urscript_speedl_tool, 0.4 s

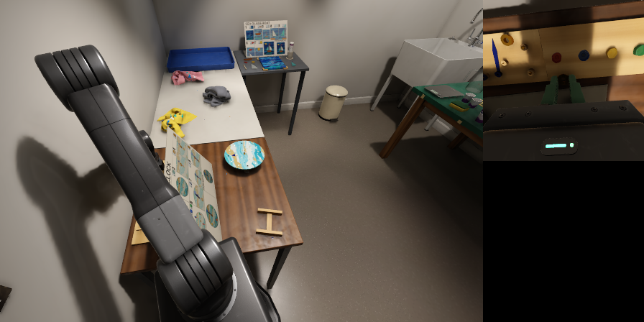R -364 720 556, 0 100 0, -16 0 99, 18. Base. Camera 775, 0 73 68, 100 0 0

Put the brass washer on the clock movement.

speedl(in_tool([-0.033, 0.019, -0.225, 0.00, 0.00, 0.00]), a=5)
rq_move(255)
set_base([0.000, 0.000, 0.000])
